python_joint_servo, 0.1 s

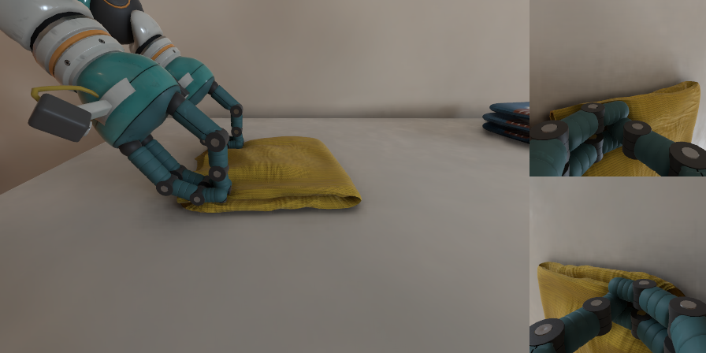R joints 131 0 -107 68 115 -101 -3, 391 51 824, -5 -64 -76, 0 77 -64, 0, tips 0 -2 144, 12 1 145, -12 0 145. L joints 88 59 -65 93 -74 53 -46, 548 49 823, 3 -64 -77, 0 -77 64, 0, tips 0 0 143, 12 0 145, -12 0 145. Torso joints 394. Base. Head 0 29. Camera 188 0 946, 88 0 -48, 0 -100 0
right.servo_j([2.288, 0.007, -1.875, 1.179, 2.011, -1.764, -0.054])
right.gripper.move(0.000)
right.move_thumb(0.000, -0.002, 0.144)
right.move_index(0.012, 0.001, 0.145)
right.move_middle(-0.012, 0.000, 0.145)
left.servo_j([1.532, 1.024, -1.127, 1.631, -1.287, 0.932, -0.796])
left.gripper.move(0.000)
left.move_thumb(0.000, 0.000, 0.143)
left.move_index(0.012, 0.000, 0.145)
left.move_middle(-0.012, 0.000, 0.145)
torso.move(0.394)
base.move(0.000, 0.000, 0.000)
head.move(0.000, 0.498)

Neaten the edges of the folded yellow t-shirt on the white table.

right.servo_j([2.284, 0.005, -1.876, 1.177, 2.008, -1.762, -0.055])
right.move_thumb(0.000, 0.011, 0.137)
right.move_index(0.012, -0.008, 0.141)
right.move_middle(-0.012, -0.011, 0.141)
left.servo_j([1.527, 1.021, -1.128, 1.627, -1.288, 0.929, -0.800])
left.move_thumb(0.000, -0.012, 0.136)
left.move_index(0.012, 0.009, 0.140)
left.move_middle(-0.012, 0.009, 0.140)
